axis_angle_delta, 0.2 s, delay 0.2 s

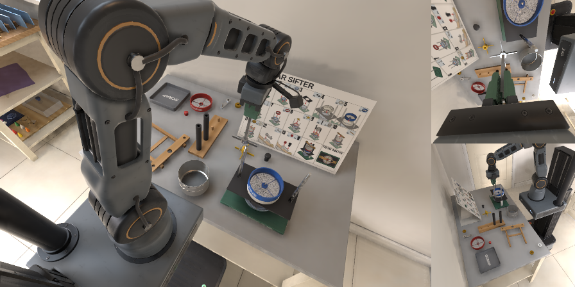R 423 -123 319, 1 1 -100, -100 2 -1, 7. Base. Camera -36 -217 741, 57 25 -78, 45 -89 5

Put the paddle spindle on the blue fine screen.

position: -3.8 -9.1 -1.5; rotation: -0.59 0.40 -0.70 0.9; gripper: 0.0
base: 0.0 0.0 0.0
